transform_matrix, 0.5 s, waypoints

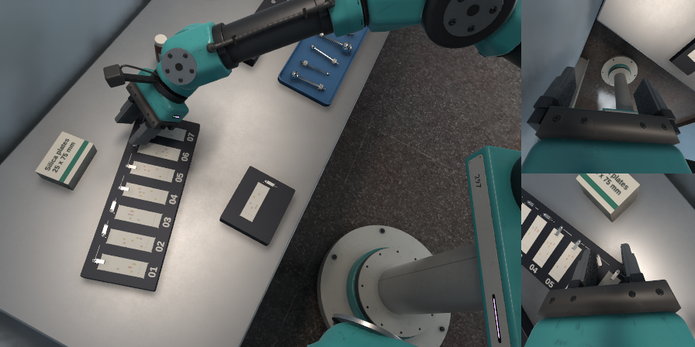R 890 -124 43, 54 47 -70, 65 -76 0, 40. L 646 290 223, 0 0 -100, 0 -100 0, 94. Camera 733 197 678, -12 -39 -91, -98 -10 17
right matrix: 0.531 0.654 0.538 0.890 0.459 -0.756 0.466 -0.124 0.712 0.000 -0.702 0.043; gripper: 0.040
left matrix: 1.000 0.000 0.000 0.646 0.000 -1.000 0.000 0.290 0.000 0.000 -1.000 0.223; gripper: 0.094

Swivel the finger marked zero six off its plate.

right matrix: 0.531 0.654 0.539 0.898 0.459 -0.757 0.466 -0.130 0.712 0.000 -0.702 0.043
